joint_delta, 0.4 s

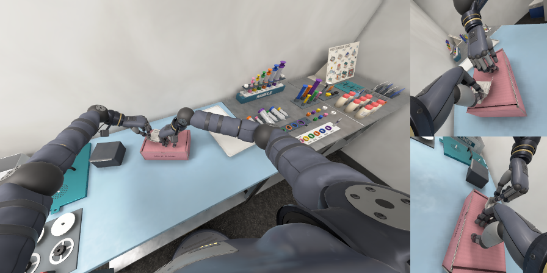R joints 59 22 -71 82 64 -55 -6, 575 6 952, 0 -1 -100, 51 86 0, 25, tips 15 27 124, 21 67 125, 4 66 125, -12 67 122, -28 69 109. L joints 70 18 -70 36 118 -73 -86, 651 97 979, -1 -22 -98, 2 98 -22, 0, tips 14 -40 123, 17 -48 124, 7 -45 63, -10 -43 56, -22 -42 51. Torso joints 800. Base. Head -19 50. Camera 119 -26 1508, 61 -21 -76, -33 -94 0

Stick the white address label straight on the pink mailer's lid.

R491492491477502503487509t500500501i501509502m500508504r500500500l500500500 L514466504439500485478501t515470484i505521489m500500501r500500500l500500500 T499 B500500500 E501500
